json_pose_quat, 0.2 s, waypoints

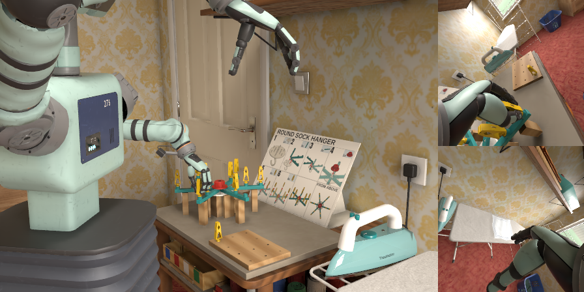R 451 -147 538, 0 0 -100, 100 0 0, 81, tips 13 -10 103, 18 89 104, 3 90 105. L 185 421 145, 0 -1 -100, -94 34 0, 8, tips 13 -29 104, 18 -50 105, 4 -49 105. Base. Camera 534 -905 567, -20 96 -20, 98 20 -3
{"right": {"position": [0.451, -0.147, 0.538], "rotation": [0.000, 0.707, 0.708, 0.000], "gripper": 0.081, "thumb": [0.013, -0.010, 0.103], "index": [0.018, 0.089, 0.104], "middle": [0.003, 0.090, 0.105]}, "left": {"position": [0.185, 0.421, 0.145], "rotation": [0.003, 0.576, -0.817, 0.001], "gripper": 0.008, "thumb": [0.013, -0.029, 0.104], "index": [0.018, -0.050, 0.105], "middle": [0.004, -0.049, 0.105]}, "base": [0.000, 0.000, 0.000]}

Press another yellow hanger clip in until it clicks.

{"right": {"position": [0.452, -0.147, 0.539], "rotation": [-0.001, 0.707, 0.707, -0.001]}, "left": {"position": [0.185, 0.421, 0.175], "rotation": [0.002, 0.579, -0.815, 0.001], "gripper": 0.015, "thumb": [0.013, -0.025, 0.105], "index": [0.018, -0.054, 0.105], "middle": [0.004, -0.052, 0.106]}}
